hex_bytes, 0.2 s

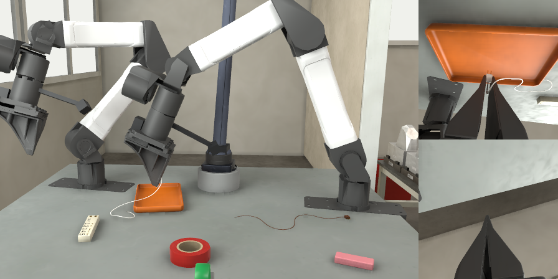R -375 198 841, -23 93 -29, 8 -28 -96, 0. L -112 268 849, -39 92 1, -6 -2 -100, 7. Camera 1160, 0 20 98, 100 -1 0

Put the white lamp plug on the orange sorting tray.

800800800800800800FFF80F7C480480A80780EECB
